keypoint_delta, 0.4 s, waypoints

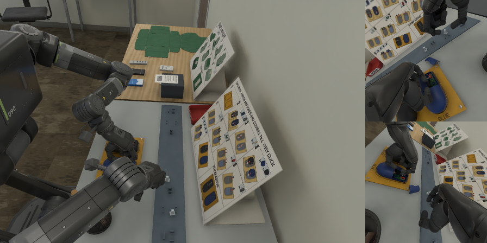R -65 615 401, 0 100 1, 36 -1 93, 14, tips 17 27 107, 17 67 108, 7 43 74, -10 40 66, -22 39 59. L -162 659 533, -10 99 -11, -100 -10 -1, 7, tips 18 -31 106, 18 -62 108, 6 -44 67, -10 -40 59, -21 -40 53. Base. Camera 1493, 5 65 76, 100 -7 0

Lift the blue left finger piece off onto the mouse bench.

R500500500498500496501500504t501500500m500500500r500500500l500500500 L507485504504501502491500500t501495498i501506497m500499497r499498497l500499498 B500500500
